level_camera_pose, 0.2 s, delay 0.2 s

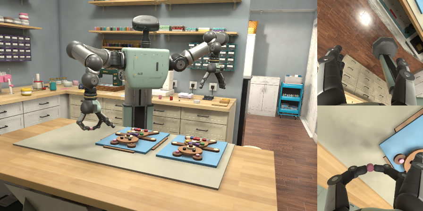R -300 366 1198, 1 100 0, 81 0 59, 12, tips 0 -15 127, 23 101 130, 0 14 131, -23 103 129. L 342 191 1663, 0 100 0, -95 0 -31, 126, tips 0 76 145, 23 -74 147, 0 -74 147, -23 -74 147. Base. Camera 1324, 1 19 98, 100 -4 0
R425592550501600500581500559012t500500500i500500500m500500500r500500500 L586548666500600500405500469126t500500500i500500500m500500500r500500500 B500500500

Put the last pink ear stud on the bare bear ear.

R452592550501600500590499544000t500506496m500492496 L585548666
